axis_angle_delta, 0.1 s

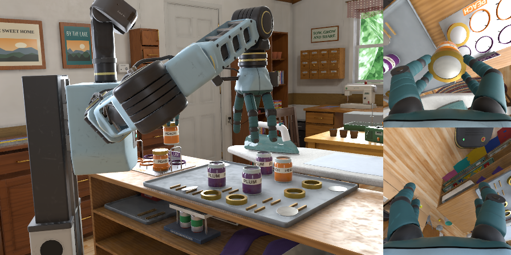R 368 -329 316, 0 0 -100, 0 100 0, 112, tips 19 -66 131, 19 66 131, -19 66 131, -19 -66 131. L 285 584 229, 1 -2 -100, -15 99 -2, 54, tips 19 35 130, 19 -36 131, -19 -35 131, -19 36 131. Base. Camera 112 -1116 445, 15 98 -14, 99 -16 -4

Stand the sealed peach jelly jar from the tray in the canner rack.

right position: 0.0 0.0 0.0; thumb: 0.0 0.0 0.0; index: 0.0 0.0 0.0; middle: 0.0 0.0 0.0; ring: 0.0 0.0 0.0
left position: -6.2 6.1 0.1; rotation: 0.05 0.05 1.00 14.5; gripper: 3.9; thumb: -0.1 -2.8 -0.7; index: 0.0 4.1 -1.6; middle: 0.0 4.2 -1.6; ring: 0.0 -4.2 -1.6
base: 0.0 0.0 0.0
